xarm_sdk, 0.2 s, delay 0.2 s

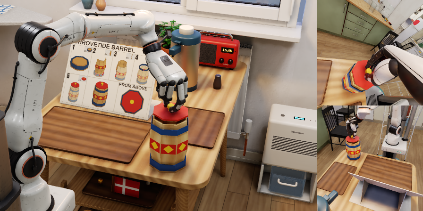R 458 -355 995, 0 0 -100, -51 -86 0, 15, tips 21 46 176, 34 83 178, 9 83 178, -14 61 79, -31 59 72. Base. Camera -979 -695 1772, 85 23 -47, 28 -96 4
arm.set_servo_cartesian([458.4, -355.1, 994.8, 179.9, -0.3, -30.7])
arm.set_gripper_position(95)
arm.move_thumb(21.5, 46.1, 176.2)
arm.move_index(33.5, 82.6, 178.1)
arm.move_middle(9.0, 82.6, 178.0)
arm.move_ring(-14.2, 61.2, 79.3)
arm.move_little(-31.2, 59.2, 72.5)
base.move(0.0, 0.0, 0.0)

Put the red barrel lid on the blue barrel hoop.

arm.set_servo_cartesian([458.3, -354.2, 983.8, 179.8, -0.5, -30.6])
arm.set_gripper_position(2)
arm.move_thumb(22.0, 64.0, 170.5)
arm.move_index(31.8, 73.7, 175.2)
arm.move_middle(8.5, 74.1, 174.1)
arm.move_ring(-14.3, 61.6, 78.9)
arm.move_little(-30.3, 58.3, 72.9)
